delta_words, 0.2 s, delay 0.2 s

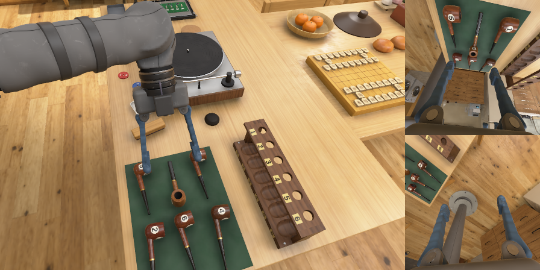R 241 310 -60, 0 100 0, 91 0 -41, 124. L -43 447 248, 14 86 -49, 96 0 28, 94. Camera 596, 4 82 57, 100 -5 0

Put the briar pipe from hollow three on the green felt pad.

L left 1 up 3 away 1 tipaway 0 open 30
